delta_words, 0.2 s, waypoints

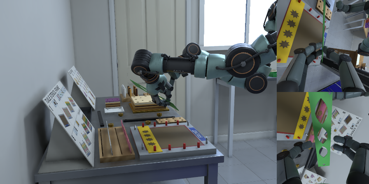R 77 218 1167, -70 64 -30, -45 -73 -51, 51, tips 0 -35 131, 12 33 132, -12 33 132. L 106 247 1047, 41 71 58, 70 -65 30, 0, tips 0 6 145, 12 -7 146, -12 -7 146. Base. Camera 450, -1 20 98, 100 3 0

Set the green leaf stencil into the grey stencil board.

R away 1 tipaway 0 close 1t500500500i500500500m500500500 L away 1 tipaway 0t500481489i500518491m500517492 B493506535
